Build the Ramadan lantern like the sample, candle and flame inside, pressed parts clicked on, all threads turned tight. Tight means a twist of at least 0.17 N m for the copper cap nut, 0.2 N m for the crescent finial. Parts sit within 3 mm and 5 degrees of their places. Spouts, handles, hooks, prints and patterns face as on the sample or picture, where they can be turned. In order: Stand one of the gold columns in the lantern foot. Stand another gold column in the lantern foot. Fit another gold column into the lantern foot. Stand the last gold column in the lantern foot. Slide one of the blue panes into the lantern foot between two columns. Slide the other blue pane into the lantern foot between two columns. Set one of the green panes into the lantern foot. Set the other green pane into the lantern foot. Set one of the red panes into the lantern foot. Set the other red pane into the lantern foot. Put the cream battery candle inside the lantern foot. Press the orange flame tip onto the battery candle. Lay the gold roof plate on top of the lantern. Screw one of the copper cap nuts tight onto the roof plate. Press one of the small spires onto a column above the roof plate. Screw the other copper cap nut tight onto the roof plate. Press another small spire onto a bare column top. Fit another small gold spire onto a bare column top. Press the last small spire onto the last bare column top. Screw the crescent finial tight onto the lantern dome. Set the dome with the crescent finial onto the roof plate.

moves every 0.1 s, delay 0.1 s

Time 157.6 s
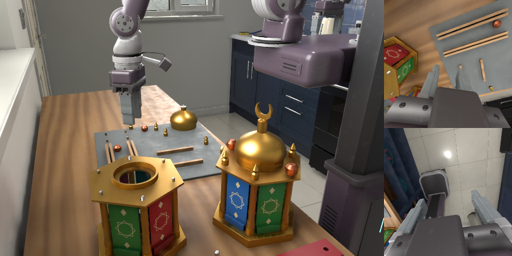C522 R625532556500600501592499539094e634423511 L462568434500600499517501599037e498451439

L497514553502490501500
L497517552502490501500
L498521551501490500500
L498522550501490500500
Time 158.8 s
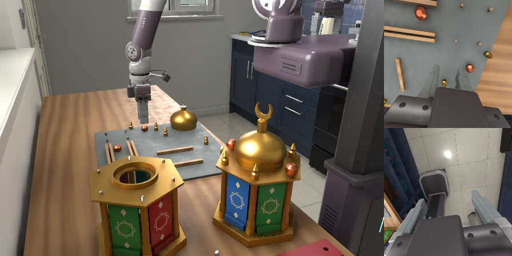C522 R625532556500600500592499539094e634423511 L457594498500600499471501596037e489476481

L499516535501493500500
L499511525501495500500
L499506515501496501500
L500502507
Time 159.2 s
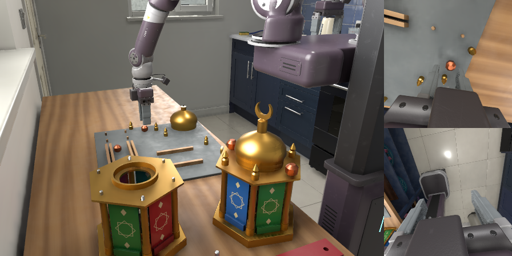C522 R625532556500600500592500539094e634423511 L456601511501600499463501593037e490486490

L501500502501500500500
hold
hold
hold
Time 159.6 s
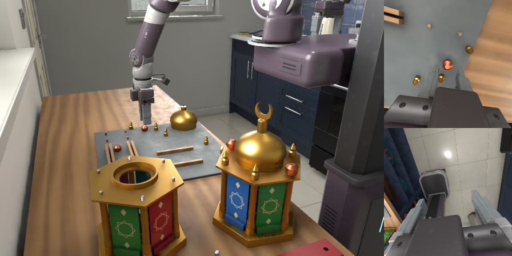C522 R625532556500600500592500539094e634423511 L456601512500600500462500592037e490487491

hold
L500499499
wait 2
L500502498
L499505497
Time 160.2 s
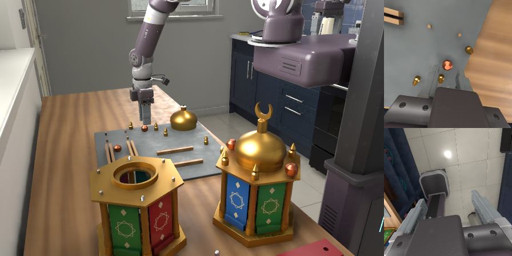C522 R625532556500600500592500539094e634423511 L456601512500600500462500592037e490487491

L499510498
L499513498
L500511499
L501507499
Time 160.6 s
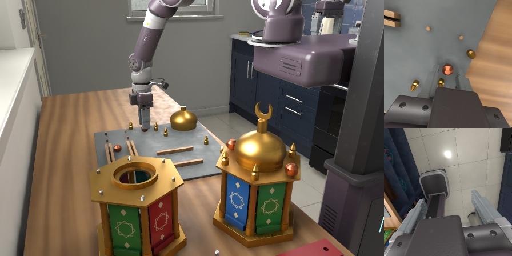C522 R625532556500600500592500539094e634423511 L455605512500600500462500592037e489491490

L502503499
hold
L501499500
hold
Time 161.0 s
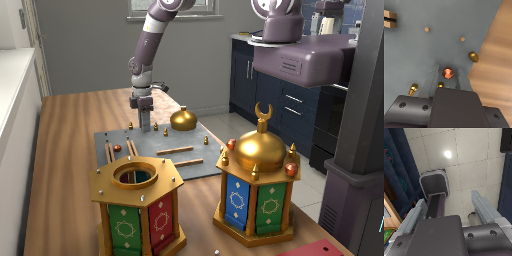C522 R625532556500600500592500539094e634423511 L455608511500600500462500592037e489493490

L500499500500500500463
hold
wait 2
L501498499
L501494498
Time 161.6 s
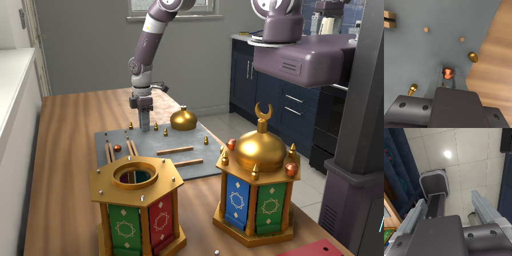C522 R625532556500600500592500539094e634423511 L455608512500600500462500592023e489494490

L502489496500498501500
L503484486500493500500
L503480476500487500500
L504475466500481500500
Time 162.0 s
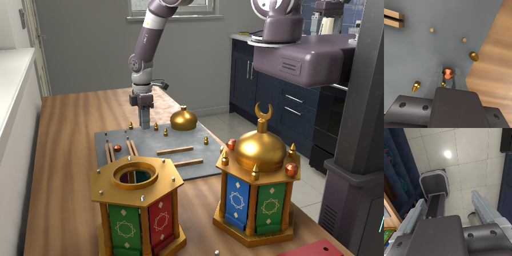C522 R625532556500600500592500539094e634423511 L456604509500600500458500591023e489489489

L505470459500477500500
L505468456500476499500
L505468454499475499500
L505468454499475499500
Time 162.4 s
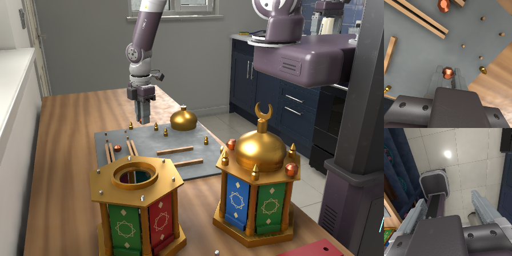C522 R625532556500600500592500539094e634423511 L457592493499600501432499573023e489474479

L505468454499475499500
L505468454499475500500
L506468453499475500500
L506469453500475499500
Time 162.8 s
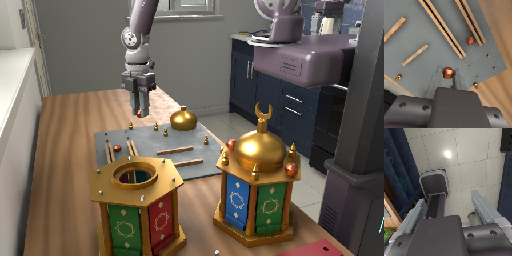C522 R625532556500600500592500539094e633423511 L459579474499600501410499543023e492460466

L505471452500475499500
L505476450499475500500
L506481448499474500500
L506487446499474499500
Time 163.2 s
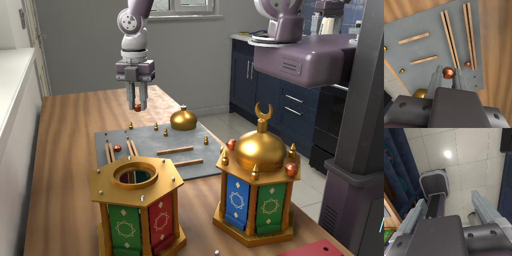C522 R625532556500600500592500539094e634423511 L462568456499600501401499512023e498450452

L506492445499474499500
L506496445499475500500
L506498444499475500500
L506499444499475500500
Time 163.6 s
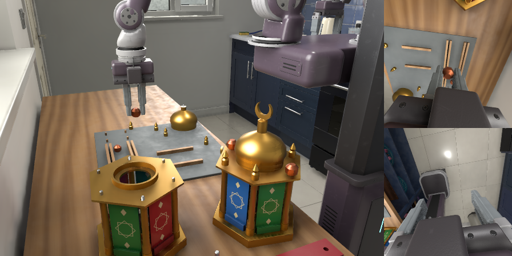C522 R625532556500600500592500539094e634423511 L465564431500600501405500470023e501447439

L506499444499475500500
L506499446499475500500
L507500448499476499500
L505502455499479500500
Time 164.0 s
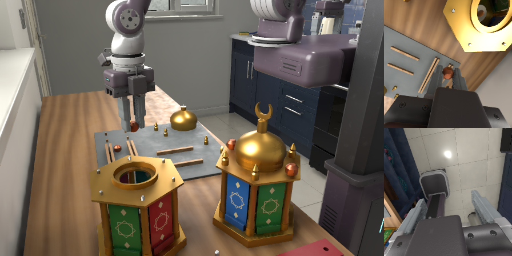C522 R625532556500600500592500539094e634423511 L467564407500600501422500437023e503449426

L504504464499482500500
L503507479500486500500
L502509491500491500500
hold
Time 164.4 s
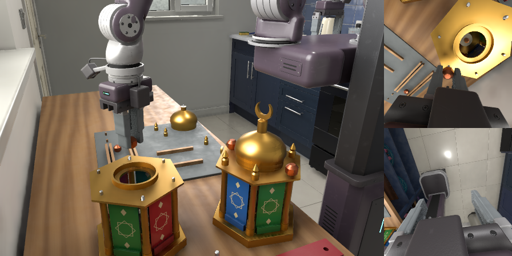C522 R625532556500600500592500539094e634423511 L469566393500600501442501419023e503453417

hold
L500499501
hold
hold
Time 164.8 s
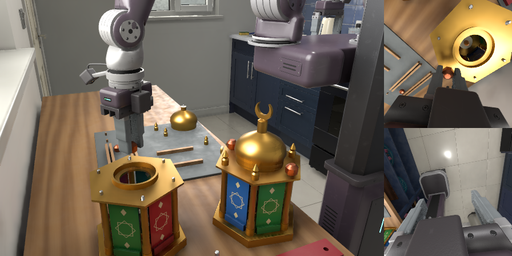C522 R625532556500600500592499539094e634423511 L469567392500600501445501417023e503455416

L499499502
L498500503
L497502504
L498503503
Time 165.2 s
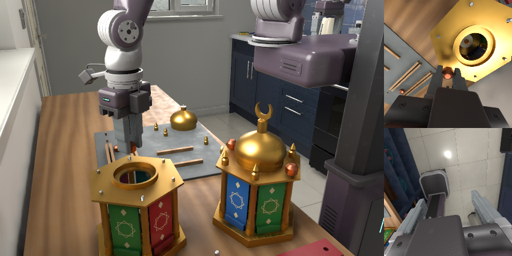C522 R625532556500600501592499539094e634423511 L468568392500600501445501417023e502455416

L499504502
L500504502
L500504501
L500504500
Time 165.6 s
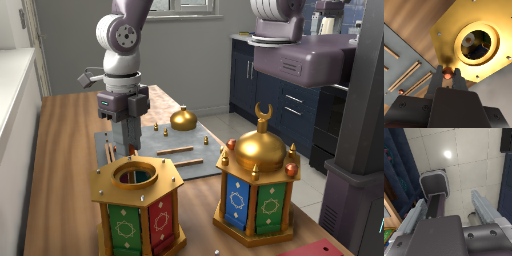C522 R625532556500600500592499539094e634423511 L467570393500600501445501417023e501456416

L501505500
L501505501
L500505500
L501499500
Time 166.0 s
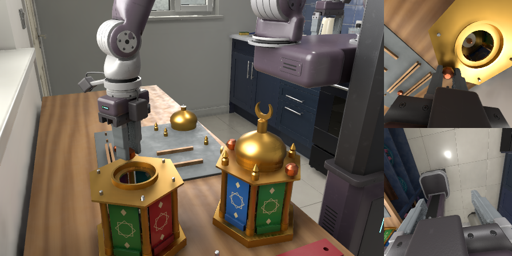C522 R625532556500600500592500539094e634423511 L467572393500600501445501417023e500458416

hold
hold
hold
hold
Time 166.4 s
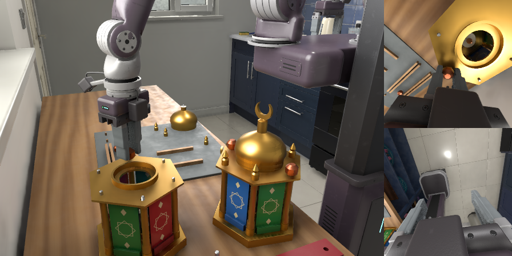C522 R625532556500600500592499539094e634423511 L467572393500600501445501417023e501458416

hold
L500499500500513501500
L500499500500528501500
L500499500499543501500
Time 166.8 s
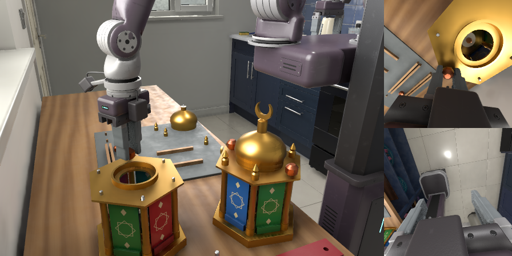C522 R625532556500600500592499539094e634423511 L467572393500600501439501421023e501458416

L500499500499553501500
L500499500499557501500
L500499500499559501500
L500499500499559501500
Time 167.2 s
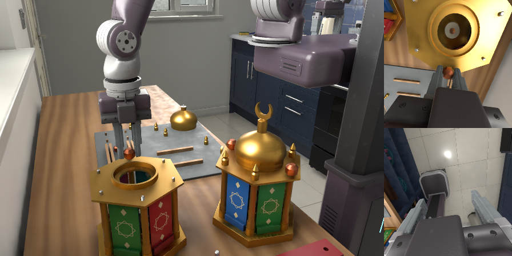C522 R625532556500600500592500539094e634423511 L468572393500600501402501482023e500458416

L500499500500560502500
L500499500500559502500
L500499500500558501500
L500499500500559501500
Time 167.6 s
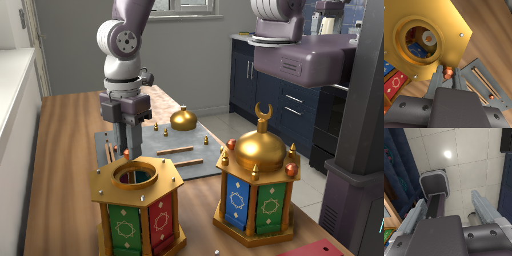C522 R625532556500600500592500539094e634423511 L468572393500600501417500556023e500458416

L499499500500558501500
L499499500500558501500
L499499500500560501500
L499499501500560501500
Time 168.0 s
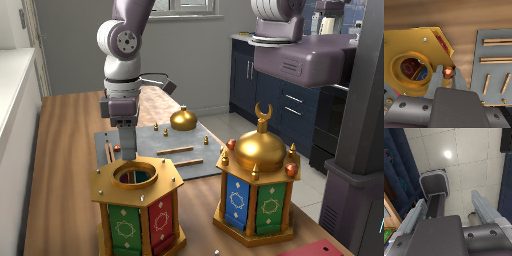C522 R625532556500600500592500539094e634423511 L468572393500600501501499600023e500458416

L499499501500558501500
L499499501500558501500
L500499501499559501500
L500499501499559501500
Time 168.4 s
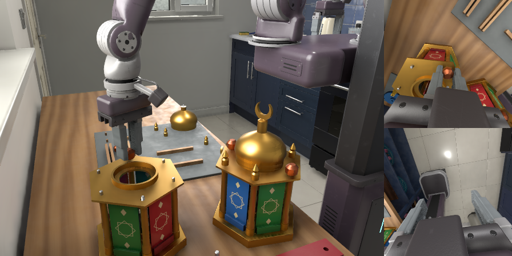C522 R625532556500600501592500539094e634423511 L468572393500600501570499571023e500458416

L500499501500559501500
L500499501500559501500
L500499501500557502500
L500499501500548502500
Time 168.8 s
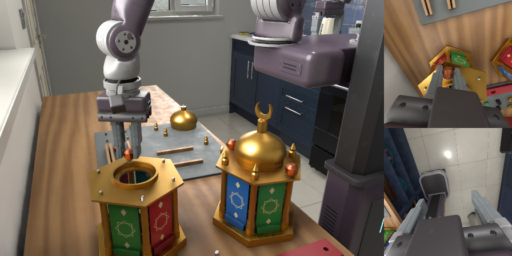C522 R625532556500600501592499539094e634423511 L468572393501600501598500480023e500458416

L500499501500536502500
L500499501500519501500
L500499501501507501500
hold
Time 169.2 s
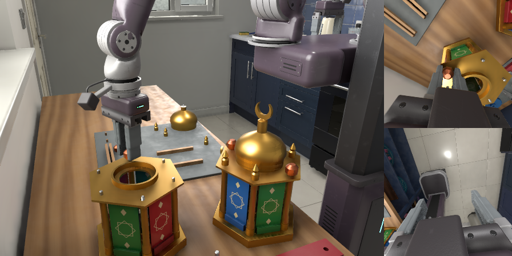C522 R625532556500600500592500539094e634423511 L467572393500600500574500432023e500458416

hold
L500498501501499501510
L500497501501497501507
L501495501501487500500
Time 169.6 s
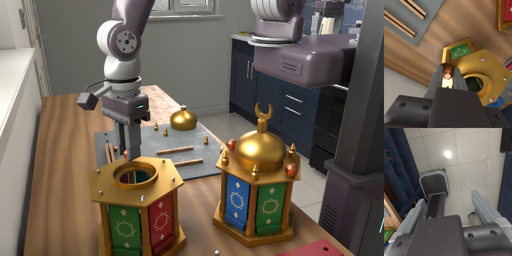C522 R625532556500600500592500539094e634423511 L467572393500600500573500432029e500458416

L502495501500474500500
L501496501500460500500
L501498501501449500500
L501499500501444500500
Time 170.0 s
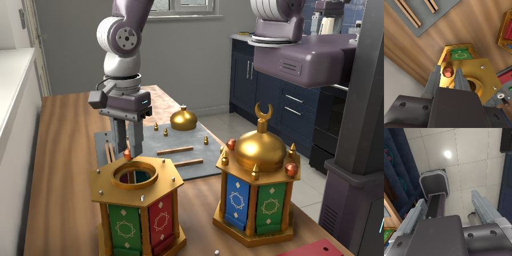C522 R625532556500600500592499539094e634423511 L467570393500600501592501462030e501457416

L501499500500444500500
L501499500500444500500
L501499501501444500500
L501499501501444499500
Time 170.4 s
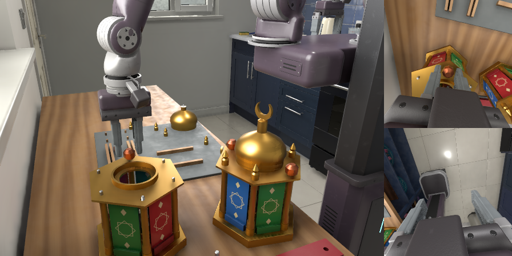C522 R625532556500600500592499539094e634423511 L467570393499600501590500543030e501457416

L501499501501444499500
L501499500500444500500
L501499500500443500500
L501499501501443500500
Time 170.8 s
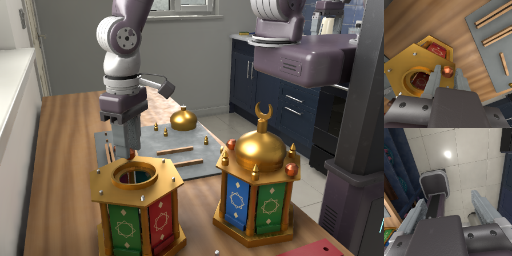C522 R625532556500600500592499539094e634423511 L467570393499600501528499596030e501457416

L501499501501444500500
L501499500500445499500
L501499500500444499500
L501499501501443500500
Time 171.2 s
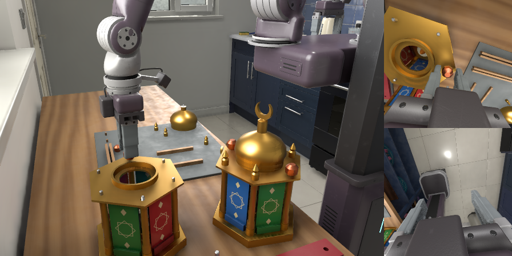C522 R625532556500600500592499539094e634423511 L467570393499600501457499590030e501457416

L501499501501443500500
L501499500500443500500
L501499500500443500500
L501499501500444500500
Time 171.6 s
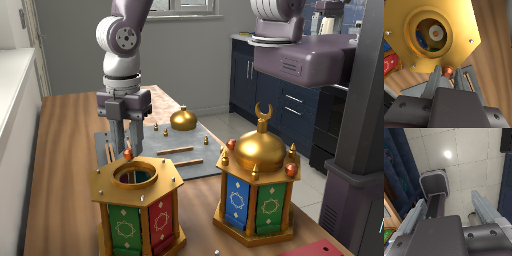C522 R625532556500600500592499539094e634423511 L467570393500600501401500517030e501457416

L501499501500445500500
L500499501500445500500
L500498500501444500500
L501499500501444500500
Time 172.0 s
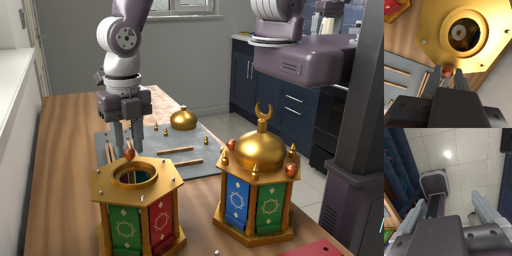C522 R625532556500600500592499539094e634423511 L467570393500600501421500439030e500456416

L501500500500446500500
L501502501500454500500
L501504501500466500500
L501503500500481500500
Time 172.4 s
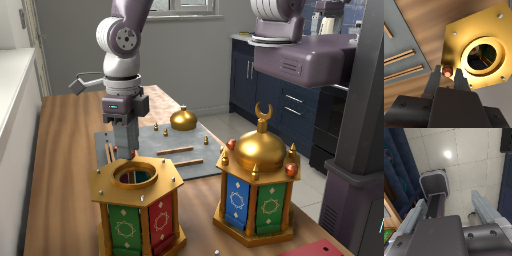C522 R625532556500600500592499539094e634423511 L467571393500600501486501401030e500457416

L501501500
L501499500500499500500
L501499501
hold
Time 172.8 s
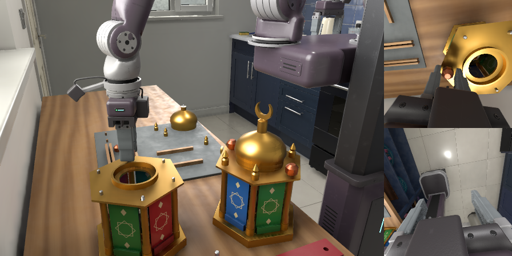C522 R625532556500600500592499539094e634423511 L467572393500600501504501400030e500458415

hold
hold
L501499501
hold
hold
L501499501500500500470
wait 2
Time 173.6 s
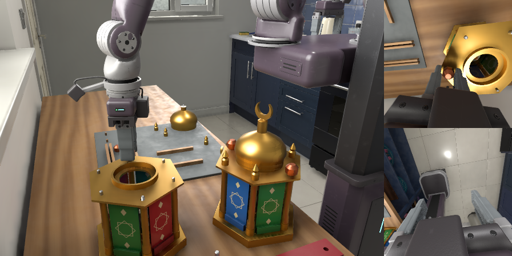C522 R625532556500600501592499539094e634423511 L467572393500600501504501400024e500458416

hold
L502499502500502500500
L502499502500513500500
L502499502499526500500
